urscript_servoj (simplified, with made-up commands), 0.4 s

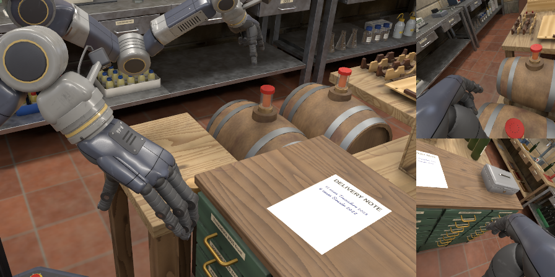R joints 53 76 -51 96 57 -97 26, 537 -288 323, 0 0 -100, 100 0 0, 96, tips 15 -12 123, 21 106 124, 4 106 125, -13 107 122, -28 104 102. L joints 42 59 -29 71 -2 -93 74, 598 522 242, 36 -3 -93, -7 -100 0, 73, tips 15 13 123, 15 -106 124, 6 -44 74, -10 -40 66, -21 -39 60. Torso joints 601. Base. Camera 696 -695 714, -16 83 -54, 98 21 3
right: servoj([0.9175, 1.3278, -0.8879, 1.6824, 1.0000, -1.6933, 0.4550])
right: rq_move(0)
right: set_thumb([0.015, -0.012, 0.123])
right: set_index([0.021, 0.106, 0.124])
right: set_middle([0.004, 0.106, 0.125])
right: set_ring([-0.013, 0.107, 0.122])
right: set_little([-0.028, 0.104, 0.102])
left: servoj([0.7372, 1.0376, -0.5026, 1.2305, -0.0269, -1.6208, 1.2839])
left: rq_move(60)
left: set_thumb([0.015, 0.013, 0.123])
left: set_index([0.015, -0.106, 0.124])
left: set_middle([0.006, -0.044, 0.074])
left: set_ring([-0.010, -0.040, 0.066])
left: set_little([-0.021, -0.039, 0.060])
set_torso([0.601])
set_base([0.000, 0.000, 0.0000])

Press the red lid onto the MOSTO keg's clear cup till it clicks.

right: servoj([0.9166, 1.3271, -0.8893, 1.6814, 0.9988, -1.6920, 0.4548])
left: servoj([0.7639, 1.0211, -0.5175, 1.3384, -0.0128, -1.7084, 1.2768])
left: rq_move(62)
left: set_middle([0.006, -0.044, 0.073])
left: set_ring([-0.010, -0.041, 0.066])
